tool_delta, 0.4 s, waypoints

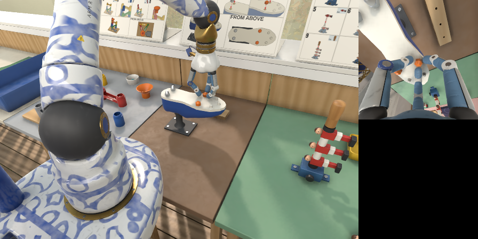R 60 421 687, -1 100 1, 100 1 5, 24, tips 0 -20 147, 17 10 147, -17 10 146. Base. Camera 589, -4 61 79, 100 7 0

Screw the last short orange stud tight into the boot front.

R499500499501499392501t500500500i500500500m500501500 B500500500
